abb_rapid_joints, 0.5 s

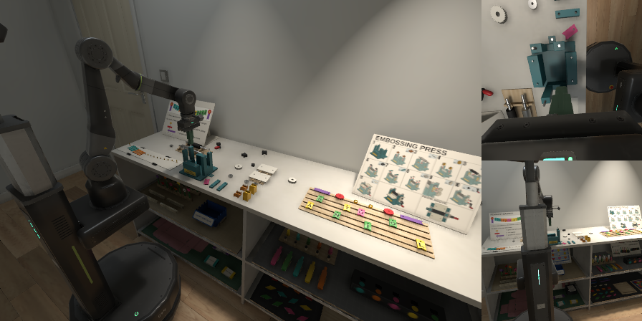R joints 16 20 94 0 66 74, 436 -180 187, 0 -1 -100, -100 0 0, 0. Torso joints 401. Base. Camera -313 -930 654, 75 45 -49, 52 -85 1
MoveAbsJ [16.2,20.2,93.8,-0.4,66.1,73.8], vmax, fine, tool0;
g_MoveTo 0.0;
Set_torso [400.8];
Set_base [0.0,0.0,0.0];

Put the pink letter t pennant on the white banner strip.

MoveAbsJ [18.2,19.7,94.7,-2.8,64.1,65.6], vmax, fine, tool0;
g_MoveTo 31.0;
